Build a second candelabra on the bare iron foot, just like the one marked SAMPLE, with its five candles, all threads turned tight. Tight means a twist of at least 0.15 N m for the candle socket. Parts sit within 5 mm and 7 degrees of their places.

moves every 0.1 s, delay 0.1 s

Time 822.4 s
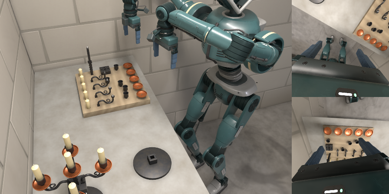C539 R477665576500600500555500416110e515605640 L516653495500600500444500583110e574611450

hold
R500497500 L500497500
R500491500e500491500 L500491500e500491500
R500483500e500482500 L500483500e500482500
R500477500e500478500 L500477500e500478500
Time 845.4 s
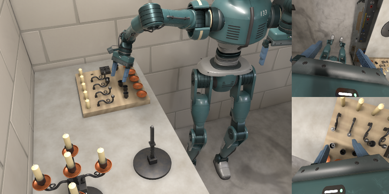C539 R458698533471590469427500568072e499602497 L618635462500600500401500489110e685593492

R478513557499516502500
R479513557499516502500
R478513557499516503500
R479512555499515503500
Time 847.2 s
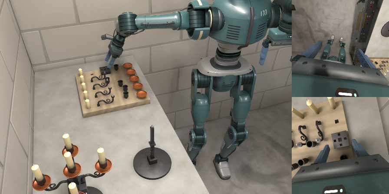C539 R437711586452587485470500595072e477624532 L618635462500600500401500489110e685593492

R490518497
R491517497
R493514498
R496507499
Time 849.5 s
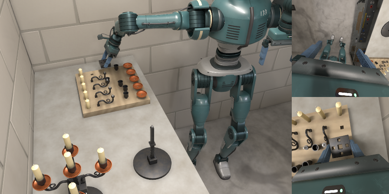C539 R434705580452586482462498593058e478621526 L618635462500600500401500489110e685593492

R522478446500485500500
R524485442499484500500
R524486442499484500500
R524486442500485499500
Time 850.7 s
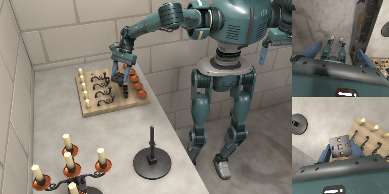C539 R464683505475586457412498548058e523596483 L618635462500600500401500489110e685593492

R524485443500485500500e544491492
R525485444500485500500e542492495
R525485444499485500500e536494498
R524486445499485500500e532497499
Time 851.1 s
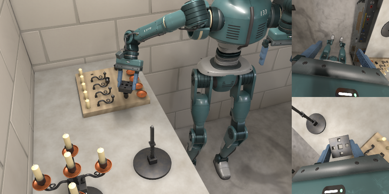C539 R475677480486587452404499527058e542592479 L618635462500600500401500489110e685593492

R524486444499485500500e528499500
R524486445500486500500e524501500
R525485444500485500500e519501500
R525486445499485500500e513502500
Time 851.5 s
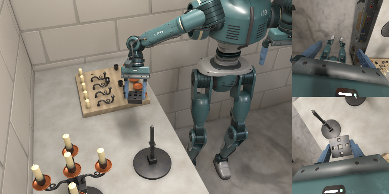C539 R486671455497587450400499504058e556592479 L618635462500600500401500489110e685593492

R524485445499486500500e509504499
R523486447499486500500e504505498
R521489452499486500500
R515500468499489500500
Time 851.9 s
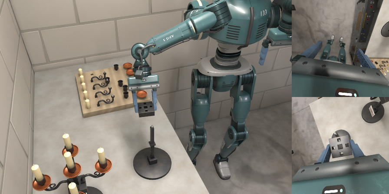C539 R497666430509587451402499482058e560594478 L618635462500600500401500489110e685593492

R508510484499492500500
R502508495499496500500
hold
R500498501
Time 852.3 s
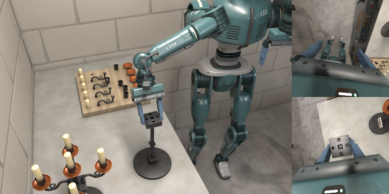C539 R501668421515587452405499469058e558598476 L618635461500600500401500489110e685593492

hold
hold
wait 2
R500502501499499500500
R500506500
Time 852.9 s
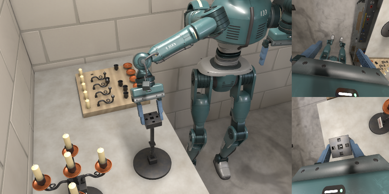C539 R501668421515587452405499469058e558598476 L618635462500600500401500489110e685593492

R500505500
hold
hold
hold
hold
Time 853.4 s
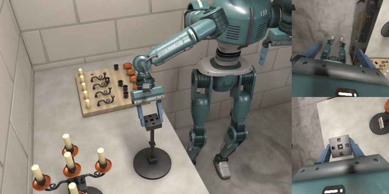C539 R501671421515586452405499468058e558599476 L618635462500600500401500489110e685593492

R501499501
hold
R501500501
R500502501
R500503500
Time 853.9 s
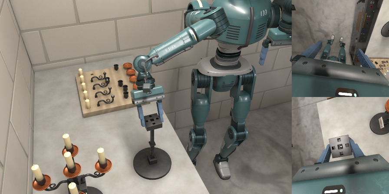C539 R502671421515586452405499468058e558599476 L618635462500600500401500489110e685593492

R500503500499501500500
R501503501
R501503501
R500503500
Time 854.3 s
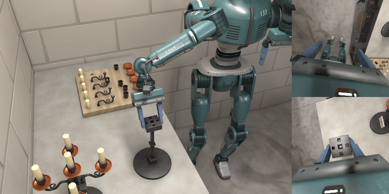C539 R502673421515586451405499469058e558600475 L618635462500600500401500489110e685593492

R500503500
R500503501
R500503501
R500503501
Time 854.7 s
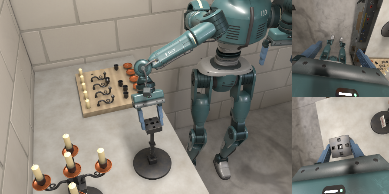C539 R502675421515586451405499469058e558601475 L618635461500600500401500489110e685593492

R500503500
hold
hold
R500498501
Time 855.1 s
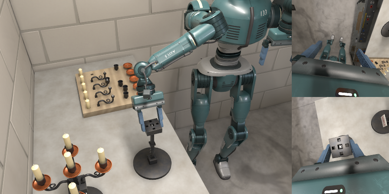C539 R502677421515586451405499469058e558602474 L618635461500600500401500489110e685593492

hold
hold
R500507500
R500515500
R500518501
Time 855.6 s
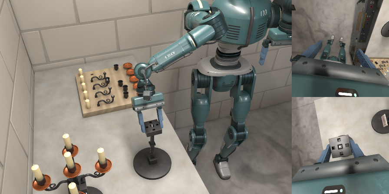C539 R502680421515586451405499469058e557603474 L618635462500600500401500489110e685593492

R500517501500500499500
R500518501
R500518501
R500517500
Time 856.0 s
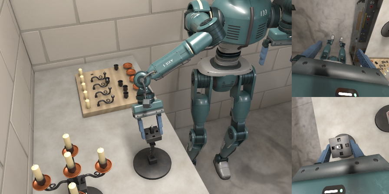C539 R502689421516586451405500469058e556608473 L618635462500600500401500489110e685593492

R500514500
R500508501
hold
hold
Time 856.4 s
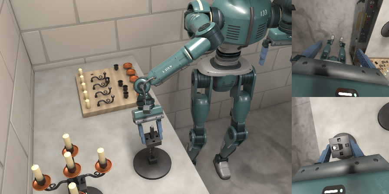C539 R502694421516586451405500469058e555612472 L618635461500600500401500489110e685593492

hold
hold
hold
R501497500
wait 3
R499499501
R499501501500499501500
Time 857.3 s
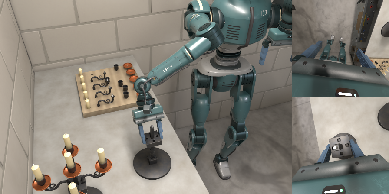C539 R502694421516586451405500469058e555611472 L618635462500600500401500489110e685593492

R499503501
R500504501
R500504501
R500503500e497500500
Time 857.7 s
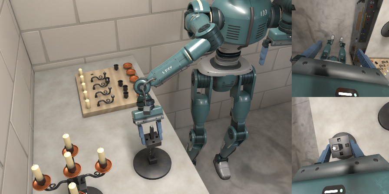C539 R501696421515586452405499468058e554613471 L618635462500600500401500489110e685593492

R500501500e497499500
Re499499500
hold
R500499500
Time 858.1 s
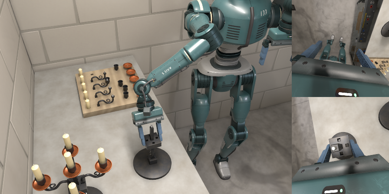C539 R501697421515586451405499468058e554613471 L618635462500600500401500489110e685593492

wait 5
R500500500500500500514
hold
hold
hold
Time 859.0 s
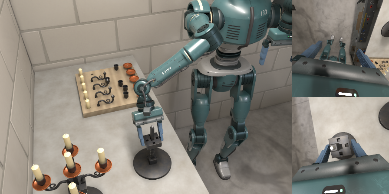C539 R501696421515586452405499468070e554613471 L618635462500600500401500489110e685593492

R500498502
R499492505
R497485509
R496479512
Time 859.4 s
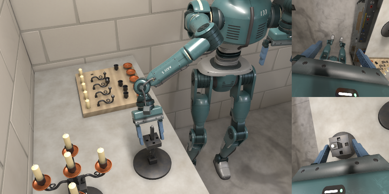C539 R501695422515586451405499468072e554611472 L618635462500600500401500489110e685593492

R495483520502502500500
R495495531504505501500
R493505542505508502500
R492510550507510502500
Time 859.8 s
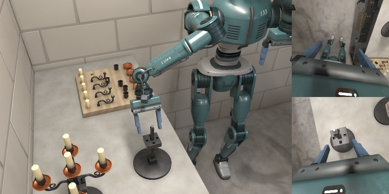C539 R499689431513587453404499472072e556606473 L618635462500600500401500489110e685593492

R490511556508511501500
R491511558508512501500e498498501
R491511558508512501500
R491511559508511500500
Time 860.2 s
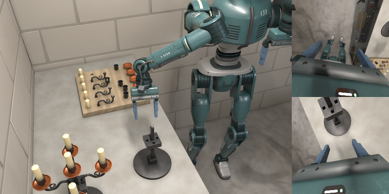C539 R495693455503592461401499488072e558605473 L618635462500600500401500489110e685593492

R491510559508511500500
R492510559509512499500e484506498
R492511559509512499500e479507498
R492511559508512499500e475510498
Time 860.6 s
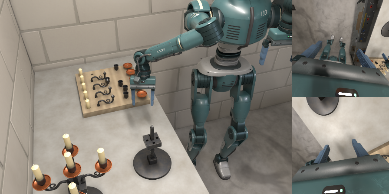C539 R491698481498596473400499506072e553607473 L618635462500600500401500489110e685593492

R492510558508511499500e472513499
R492510559508511498500e466515501
R492510558508512498500e464517503
R492510559508512498500e461519506
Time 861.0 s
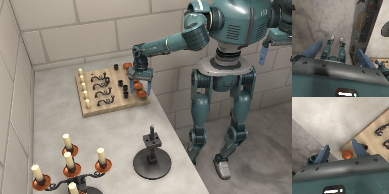C539 R488702507496599485403500523072e539612472 L618635462500600500401500489110e685593492

R493509557507511498500e459520510
R494509554507511497500e459518513
R495507544506509497500e466516514
R496505532504506498500
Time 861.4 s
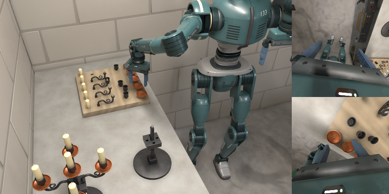C539 R484707533498600496409500541072e521621477 L618635462500600500401500489110e685593492

R498503520503504499500
hold
R500500501
hold
